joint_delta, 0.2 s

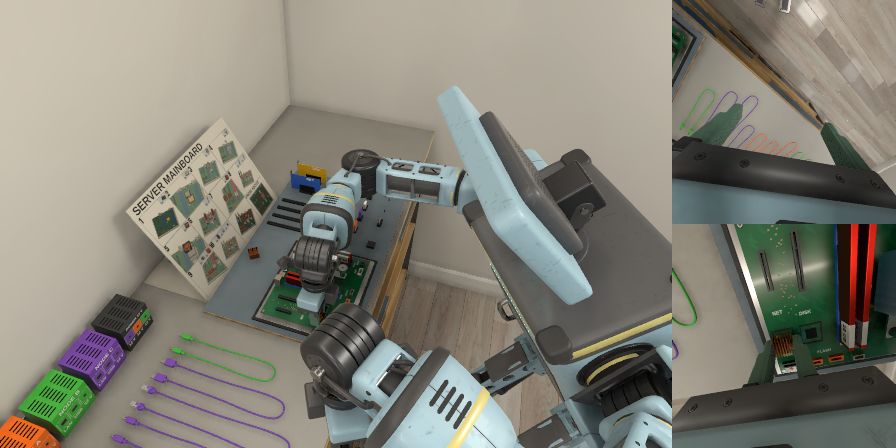R joints 113 37 -83 103 -94 94 95, 507 -163 52, 0 0 -100, -49 -87 0, 25. L joints 155 33 -103 83 119 -101 50, 526 199 299, 0 0 -100, 0 100 0, 110. Torso joints 378. Base. Camera 585 462 947, -14 -71 -69, -98 18 0

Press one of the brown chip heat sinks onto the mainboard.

R498502499501498498499490 B500500500
